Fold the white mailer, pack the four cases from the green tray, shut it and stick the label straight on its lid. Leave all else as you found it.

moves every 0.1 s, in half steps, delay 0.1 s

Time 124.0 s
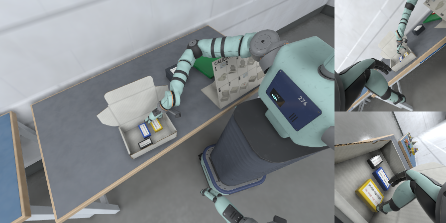C557 R474684360487596523411499454059t513504605i518575605m504575605e530623427 L531644258482597519566526430068t513501604i517421605m503421605e609566213

R550406516500520500500t500499500i500501500m500501500
R575422524498532501500t500493500i500507500m500507500
R594438532499540503500t500488500i500512500m500512500
R600448540499546503500t500489499m500511500
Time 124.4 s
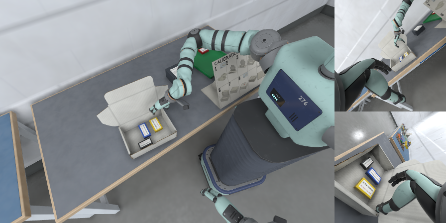C557 R486669364490597524405497470066t512500605i518579605m504579606e531616432 L531644258482597519566526430068t513501604i517421605m503421605e609566213

R602450546499548503500i500506499e502464512
R591452561499550503500e505450518
R576456579499554503500e514442524
R554464596499556503500
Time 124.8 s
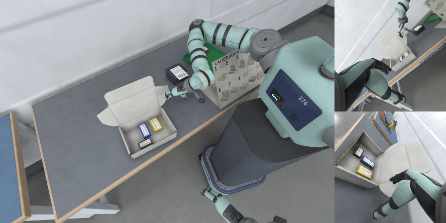C557 R507659376495597524400493506081t512491604i518585606m504587606e533608437 L531644258482597519566526430068t513501604i517421605m503421605e609566213

R534472609499554503500
R519478620499552503500i500503499
R511480622499550503500
R507482622499550503500
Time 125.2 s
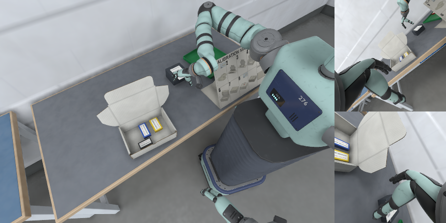C557 R513653399501597523410491544081t512491604i518584606m504587606e544595449 L531644258482597519566526430068t513501604i517421605m503421605e609566213

R507482622497550504500
R506482621497548504500
R506482621499548503500
R506480621500548504500
